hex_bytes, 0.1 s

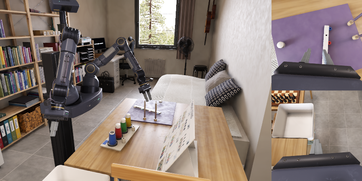R -419 510 855, -9 85 -52, -98 0 17, 0. L 108 562 1485, 35 90 -26, -59 -1 -81, 41. Base. Camera 1465, 0 31 95, 100 0 0

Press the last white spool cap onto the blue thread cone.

800800800800800800FF58086D38318088068068C8800800800
